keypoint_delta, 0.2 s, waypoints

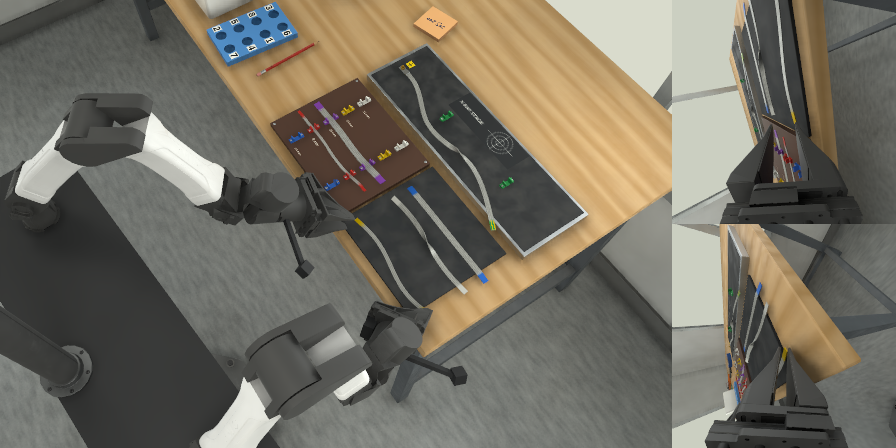R 165 1103 367, 37 53 77, -21 85 -48, 10. L 14 1075 546, 81 50 32, -46 87 -18, 30. Camera 1919, 0 89 45, 100 0 0

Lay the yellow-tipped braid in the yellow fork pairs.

R500501501497506496500496502 L500500500502496501498504499
